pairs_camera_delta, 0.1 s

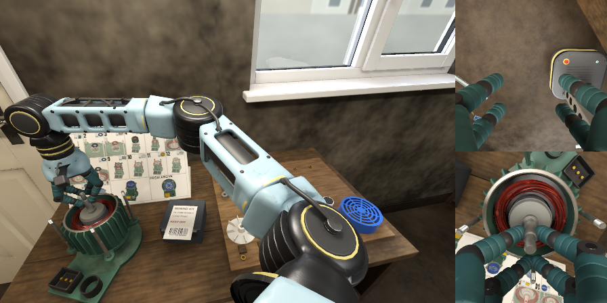R -361 112 504, 0 82 57, -85 30 -43, 7, tips 19 -12 129, 19 11 130, -19 6 130, -19 -3 130. L -410 459 -75, 0 82 57, 47 -50 72, 56, tips 19 36 131, 19 -36 131, -19 -37 131, -19 36 131. Base. Head -62 34. Camera 578, 0 -82 -57

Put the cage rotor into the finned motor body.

R: position x=+2 y=+11 z=+6 rotation rx=-0.3 ry=+0.1 rz=-0.1 grip=-7 thumb thumb_x=+0 thumb_y=+27 thumb_z=-16 index index_x=+1 index_y=-40 index_z=-34 middle middle_x=+0 middle_y=-40 middle_z=-35 ring ring_x=+0 ring_y=+40 ring_z=-37 | L: position x=+0 y=+0 z=-1 grip=-1 thumb thumb_x=+0 thumb_y=+0 thumb_z=+0 index index_x=+0 index_y=+0 index_z=+0 middle middle_x=+0 middle_y=+0 middle_z=+0 ring ring_x=+0 ring_y=+0 ring_z=+0 | base forward=+0 left=+0 turn_left=+0.0
